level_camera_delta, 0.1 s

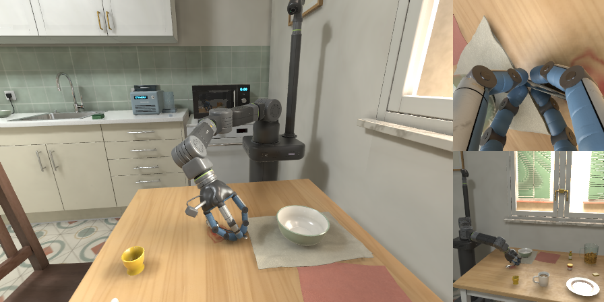R 23 378 474, 52 79 -34, -7 43 90, 11, tips 0 -12 145, 14 0 146, 0 15 147, -13 0 145. Camera 401, -1 30 95, 100 2 0

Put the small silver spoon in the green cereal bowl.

R500486500508512506516t500490500i510500500m500509499r489500501
